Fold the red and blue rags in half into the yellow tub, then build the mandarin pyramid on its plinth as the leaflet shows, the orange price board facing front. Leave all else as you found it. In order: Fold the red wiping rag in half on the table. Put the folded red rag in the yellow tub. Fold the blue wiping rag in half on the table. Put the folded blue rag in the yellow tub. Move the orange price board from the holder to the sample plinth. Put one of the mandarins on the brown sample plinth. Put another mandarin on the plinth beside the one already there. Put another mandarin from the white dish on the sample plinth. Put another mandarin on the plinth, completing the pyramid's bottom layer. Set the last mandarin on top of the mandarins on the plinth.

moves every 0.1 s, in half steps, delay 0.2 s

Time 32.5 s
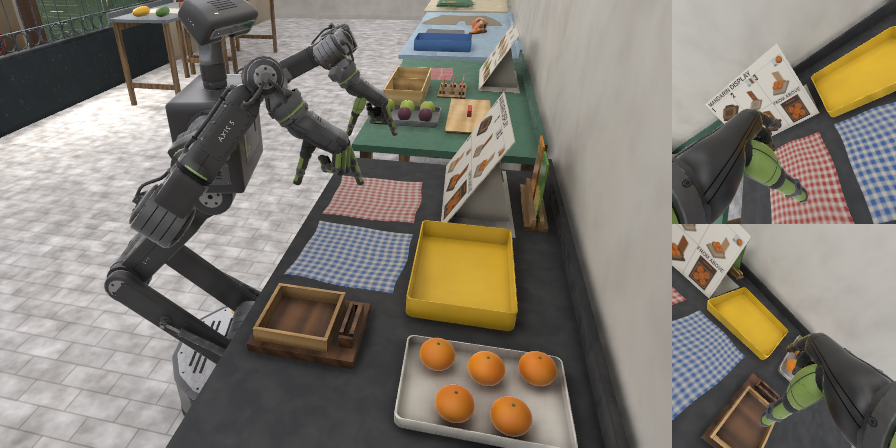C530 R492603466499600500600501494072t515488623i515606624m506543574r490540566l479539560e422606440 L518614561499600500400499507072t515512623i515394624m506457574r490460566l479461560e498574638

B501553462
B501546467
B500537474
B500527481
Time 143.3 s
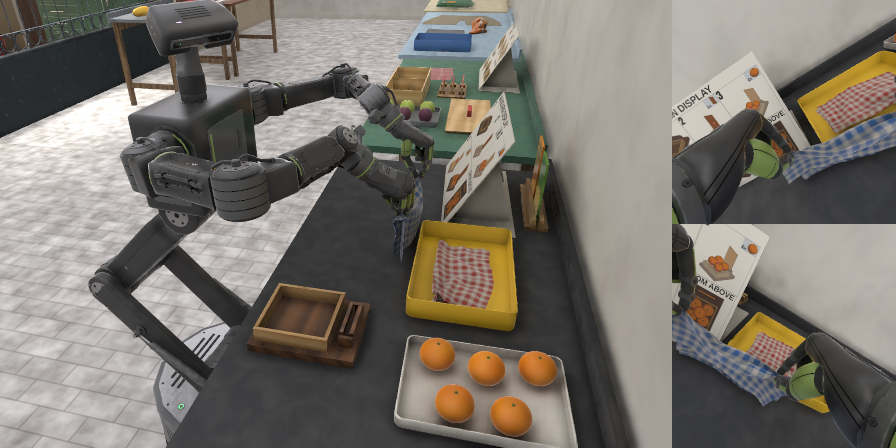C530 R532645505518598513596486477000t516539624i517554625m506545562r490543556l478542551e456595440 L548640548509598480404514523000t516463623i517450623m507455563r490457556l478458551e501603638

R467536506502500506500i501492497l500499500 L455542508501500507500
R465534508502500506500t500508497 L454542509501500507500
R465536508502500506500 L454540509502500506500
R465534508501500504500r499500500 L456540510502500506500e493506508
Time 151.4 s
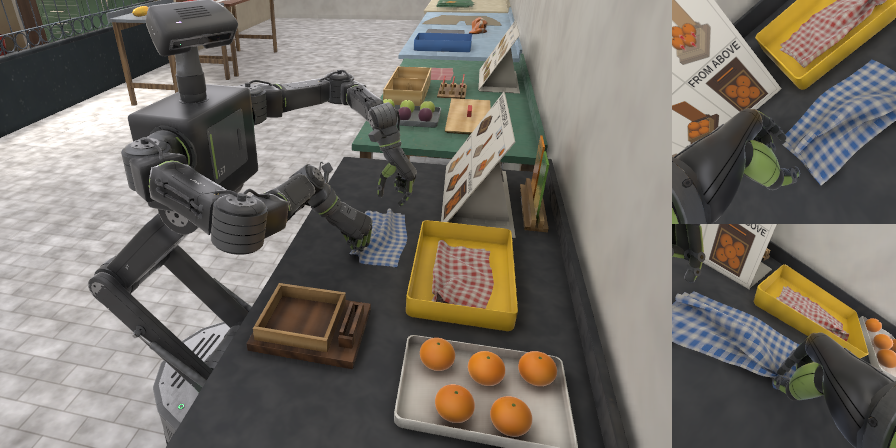C530 R508671511505599516597500476000t516538624i516553625m506545563r489543556l478541551e454610437 L533661561469595494411474537030t515485624i515423625m506456574r490460566l479461560e497608645

L460476489490484475500
L468482490492488481500
L479486494494492487500
L489492496498496491500
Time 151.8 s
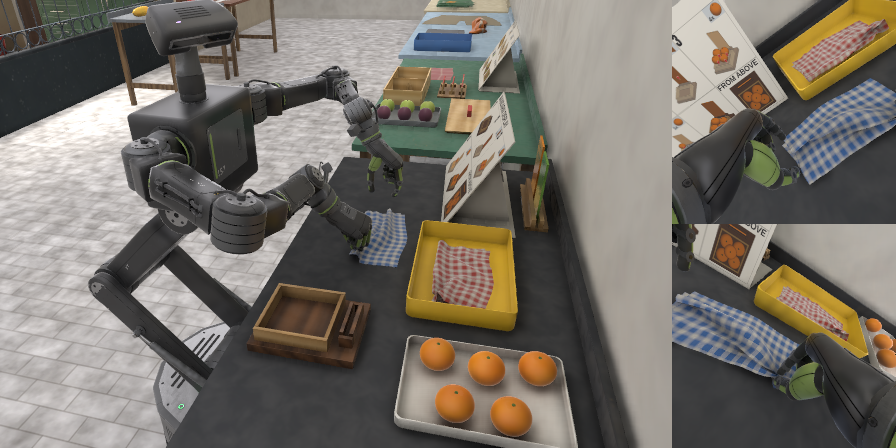C530 R507671511505599516597499476000t516538624i516553625m506545563r489543556l478541551e454610437 L526656559489598486404493528031t515485624i515422625m506456574r490460566l479461560e493607649

L495496497500498497500
hold
hold
hold
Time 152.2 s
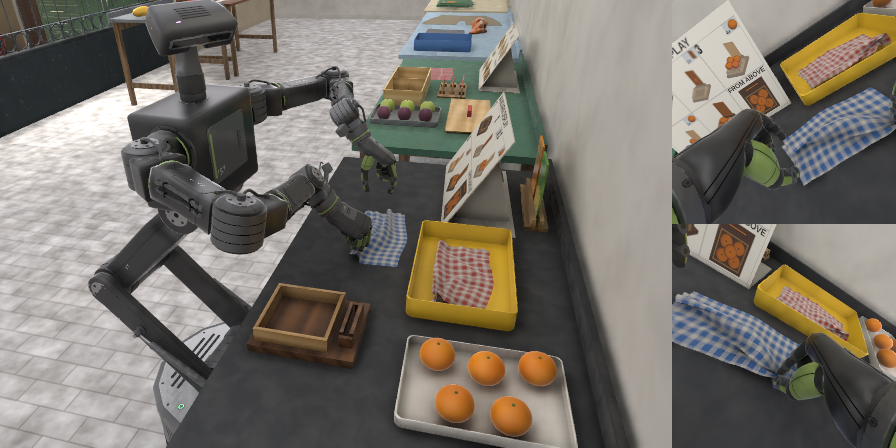C530 R507671511505599516597499476000t516538624i516553625m506545563r489543556l478541551e454610437 L524654558496599483403500524031t515485624i515422625m506456574r490460566l479461560e493607649

L510512497500496500500t500488500i500512500
L522528492500492500500t500495500i500504500m500500499l500500499
L532540489500492500500t500497500i500503500m499500500l501500500
L537544488500490500500t500496500i500505500m499500500
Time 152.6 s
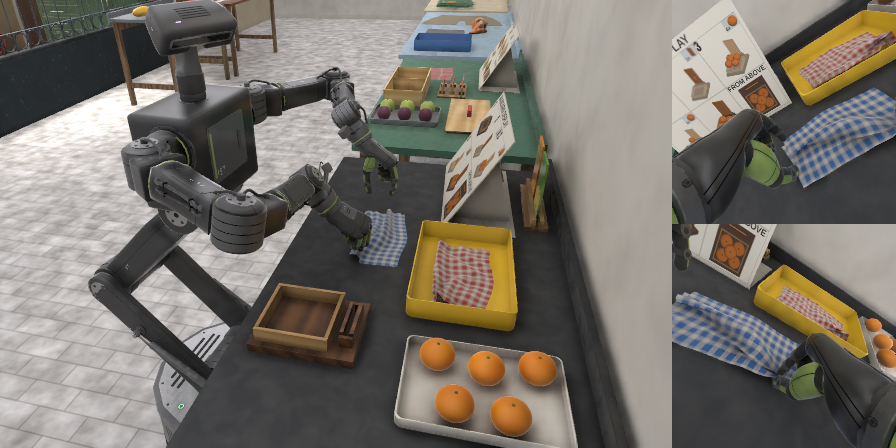C530 R507671511505599516597499476000t516538624i516553625m506545563r489543556l478541551e454610437 L526656557496599483402500521022t515479625i515428625m506456574r490460566l479461560e494607648

L524540491500492500500t500496500i500505500m500500501
L511530494500496500500t500495500i500505500
L503526497t500495499i500505499m501500500
L499526498t501489497i501511497m500500497r500500498l500500498
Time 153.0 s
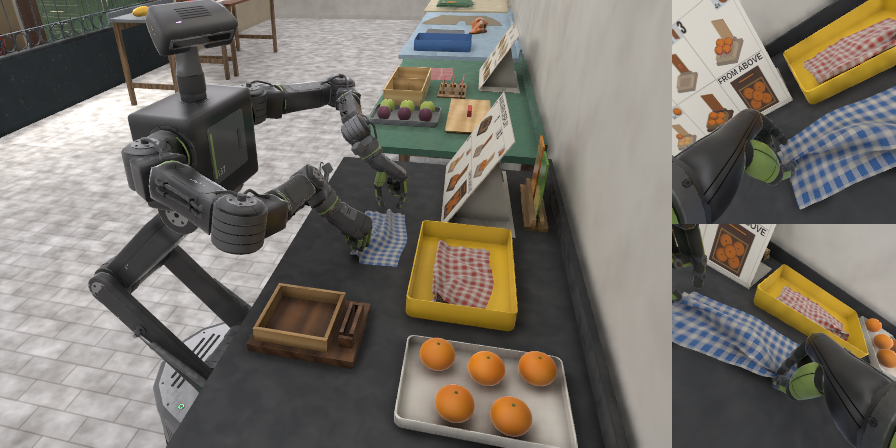C530 R508672511504599516597500476000t516538624i516553625m506545563r489543556l478541551e454610437 L533666555496598483401499516016t515475625i515432625m506457574r490460566l479461560e497611644

L498524501t500497499i500503499m500500499r500500499l500500499
L498520501t501493499i501506499m500500498r500500498l500500498
L497510500t499505502i499494502m500500502r500500501l500500501
hold
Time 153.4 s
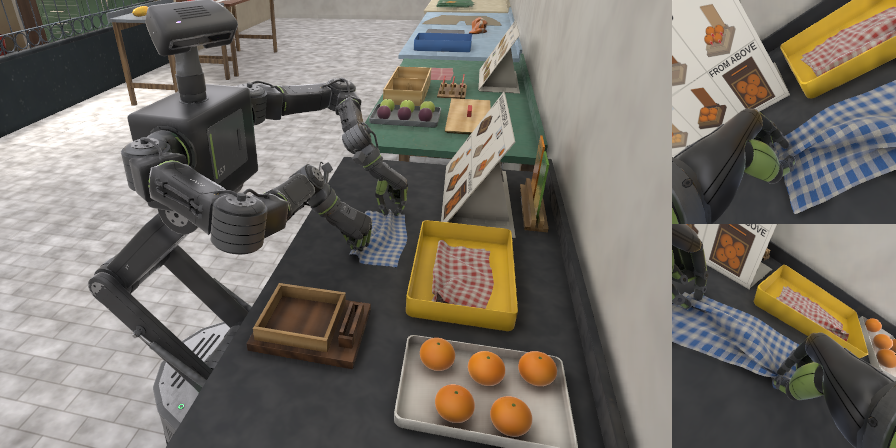C530 R507671511505599516597499476000t516538624i516553625m506545563r489543556l478541551e454610437 L533671555496599483401499515005t516468623i516439624m506457573r490460565l479461559e497614643

hold
Lt500495500i500504500
hold
Lt500494500i500505500
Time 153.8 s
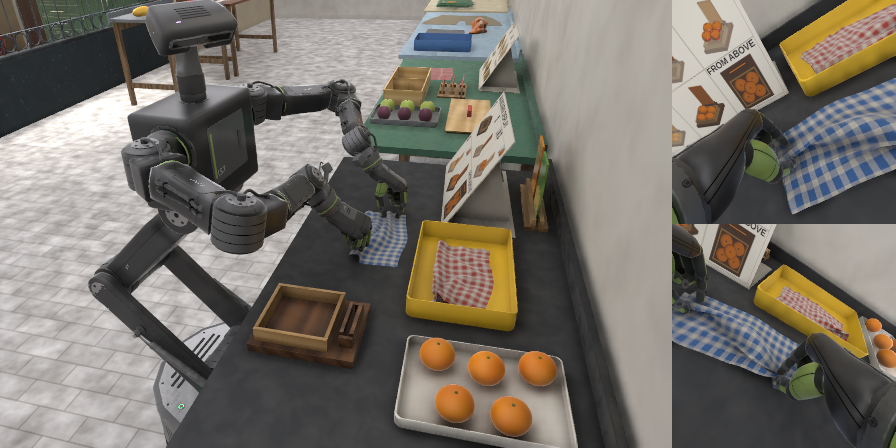C530 R507671511505599516597499476000t516538624i516553625m506545563r489543556l478541551e454610437 L533672555496598483401499515011t515472625i515435625m506457574r490460566l479461559e497615643

Lt500495500i500505500
Lt500496500i501505500
Lt500495500i501505500
Lt500495500i501505500
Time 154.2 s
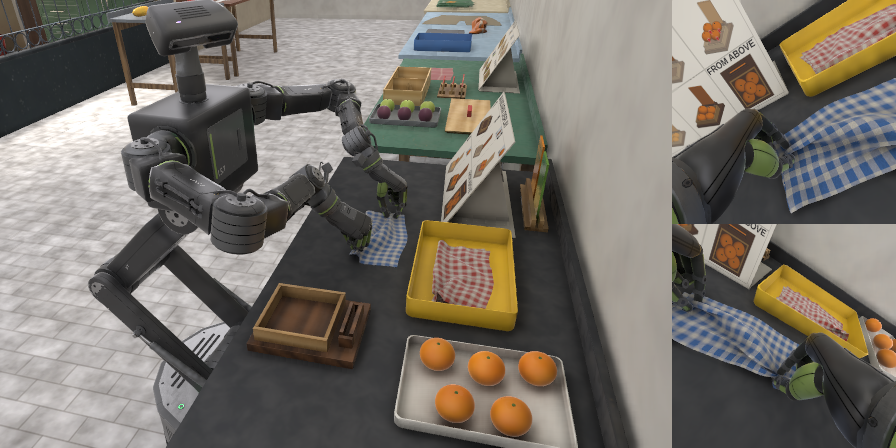C530 R507671511505599516597499476000t516538624i516553625m506545563r489543556l478541551e454610437 L533672555496598483401499515000t515464625i516441626m506457574r490460566l479461559e497615643

Lt500495500i500505500
Lt500493499i501506499
Lt500493499i501507498
hold
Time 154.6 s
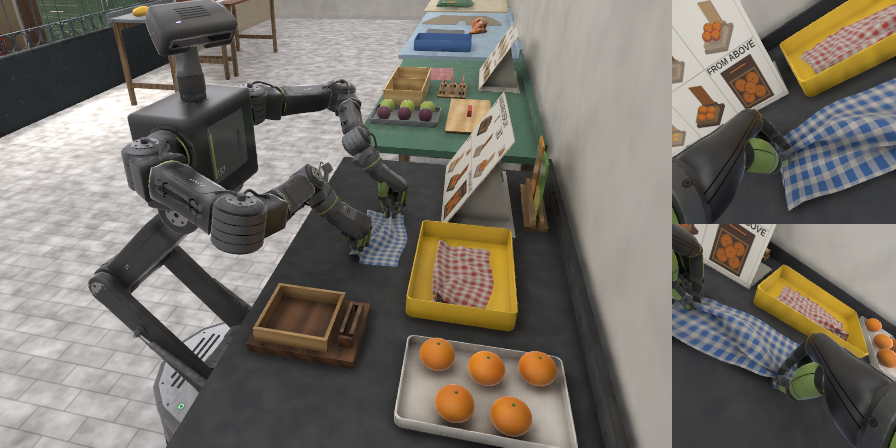C530 R507671511505599516597499476000t516538624i516553625m506545563r489543556l478541551e454610437 L533672555497598483401499515000t515461625i516445626m506457574r490460566l479461559e497615643

Lt501491497i501510497m500500499r500500499l500500499
Lt502484494i503517494m500500497r500500497l500500497
Lt502479491i504521491
Lm500500497r500500497l501500497
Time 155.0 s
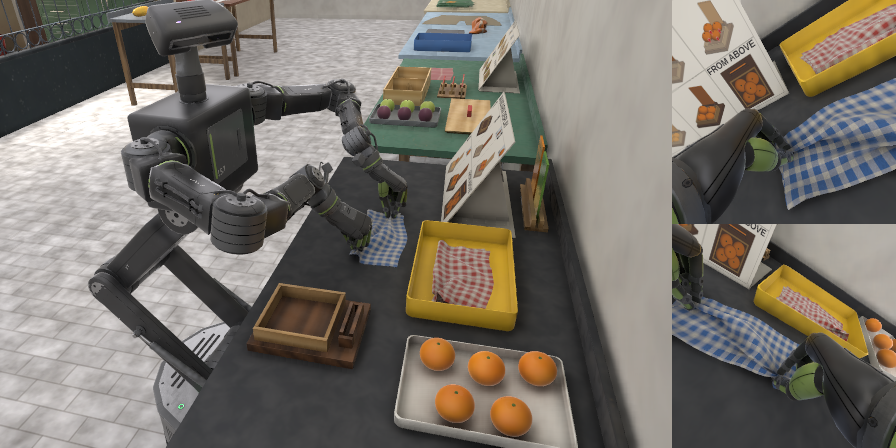C530 R507671511505599516597499476000t516538624i516553625m506545563r489543556l478541551e454610437 L533672555497598483401499515000t515460626i516446626m506457574r490460565l479461559e497615643

Li503520492m500500497r500500497l501499498
Lt502479492m500500497l501499498
Lm500500497r500500497l500500498
Lm500500497l500500498
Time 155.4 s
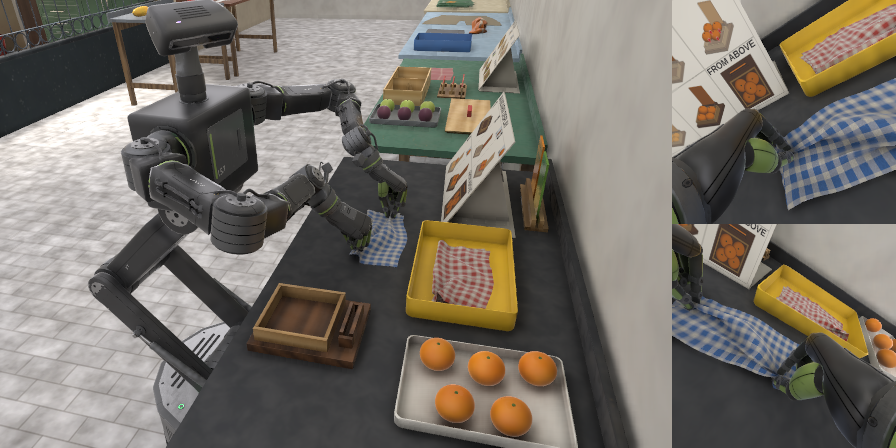C530 R507671511505599516597499476000t516538624i516553625m506545563r489543556l478541551e454610437 L533672555497598483401499515000t515461625i516448626m506457570r490460561l479460555e497615643

Lm500500497r500499497l500500498
Lm500500497l500499498
Lm500500497
Lm500499498r499499499l500499499
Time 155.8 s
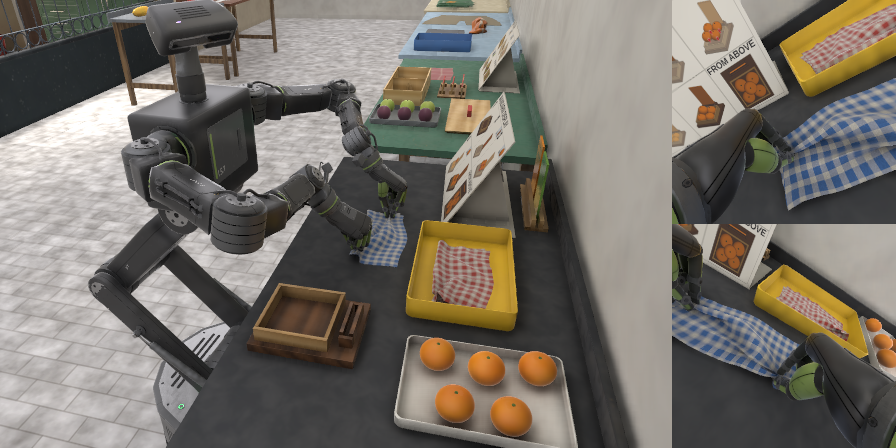C530 R507671511505599516597499476000t516538624i516553625m506545563r489543556l478541551e454610437 L533672555496598483401499515000t515462626i517449626m506456566r490460558l479460553e497615643

Ll500499499
Lm500499499r500499499
Lr500499499
Lt502477491
Lr500499499
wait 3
L494484499e501486502
L490470500
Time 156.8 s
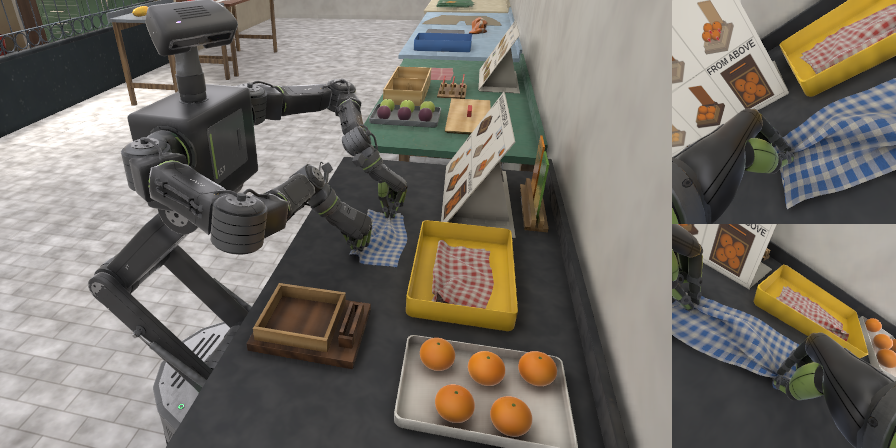C530 R507671511505599516597499476000t516538624i516553625m506545563r489543556l478541551e454610437 L533672555496598483401499515000t515462625i517448626m506455563r490457556l478458551e497615643

L484466503500498500500
L481466502
L477466503
L470470504
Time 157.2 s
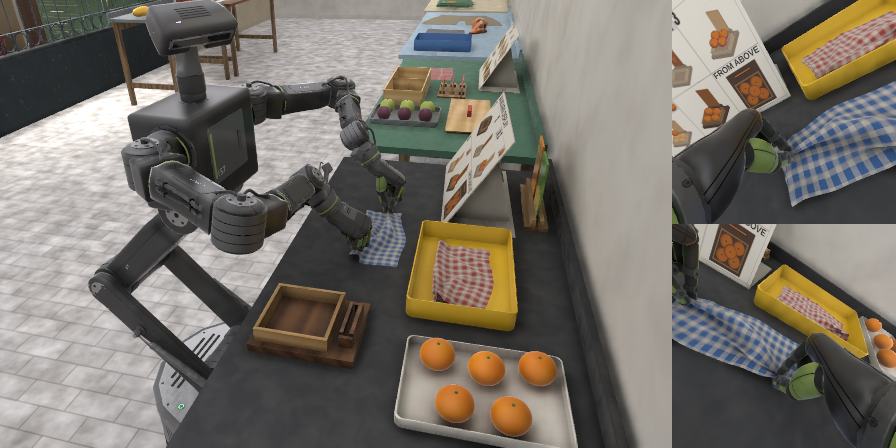C530 R507671511505599516597499476000t516538624i516553625m506545563r489543556l478541551e454610437 L531668556497598483401499515000t514462625i517448626m506455563r490457556l478458551e497612644

L465472505
L464476506
L464484506
L465492505
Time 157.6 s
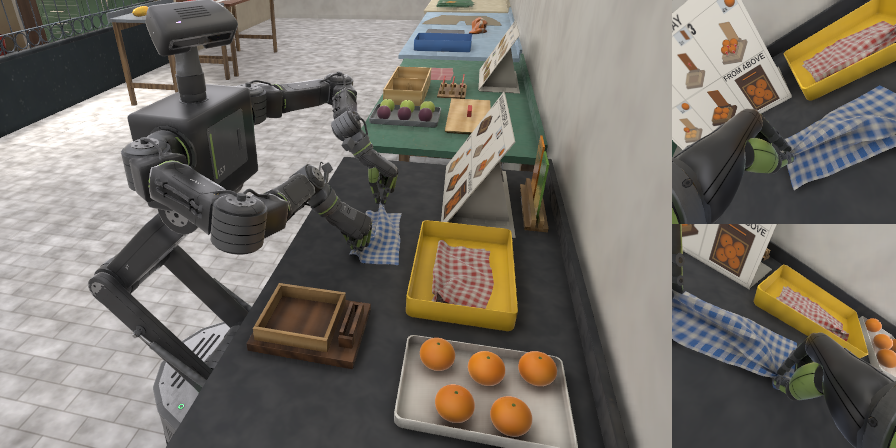C530 R507671511505599516597499476000t516538624i516553625m506545563r489543556l478541551e454610437 L525661557497598483401499515000t514462625i517448626m506455563r490457556l478458551e496610646

L470500504
L475504505
L484502503
L490500500
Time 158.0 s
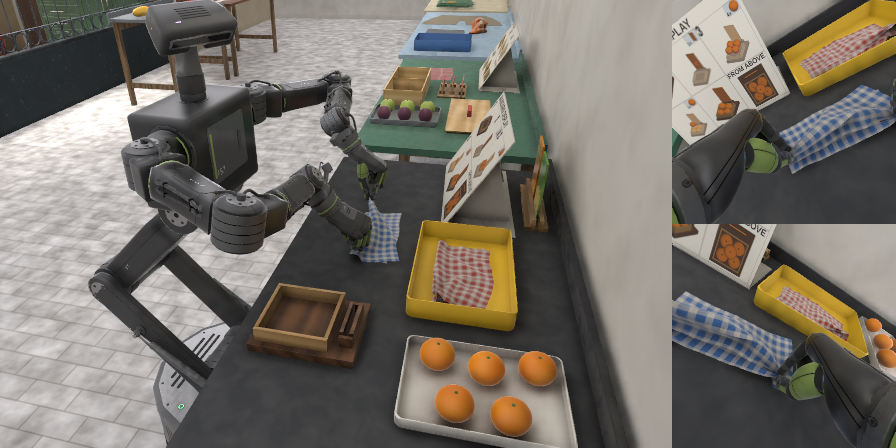C530 R507671511505599516597499476000t516538624i516553625m506545563r489543556l478541551e454610437 L518660558497598483401499515000t514462625i517448626m506455563r490457556l478458551e494610647

hold
hold
hold
hold
